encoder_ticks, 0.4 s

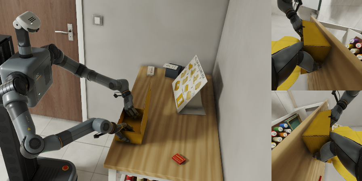R joints 31 47 -51 105 33 -33 -32, 634 -88 808, 68 -7 -73, 14 99 3, 7, tips 17 37 123, 25 61 123, 6 61 124, -14 62 121. L joints 24 42 -31 100 64 -45 -73, 648 144 804, 66 -3 -75, 1 100 -3, 9, tips 19 -32 123, 24 -57 123, 6 -59 123, -14 -58 120. Torso joints 601. Base. Camera 753 -1262 1870, -7 85 -53, 99 12 6
2398,2580,1464,3239,2428,1672,1685,7,17,37,123,25,61,123,6,61,124,-14,62,121,2322,2524,1696,3182,2781,1541,1214,9,19,-32,123,24,-57,123,6,-59,123,-14,-58,120,601,0,0,2048

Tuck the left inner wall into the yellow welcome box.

2424,2577,1450,3206,2464,1695,1659,0,19,46,120,25,61,123,6,60,124,-14,62,121,2333,2509,1691,3160,2762,1556,1218,0,18,-41,121,24,-58,123,6,-59,123,-14,-57,120,601,0,0,2048
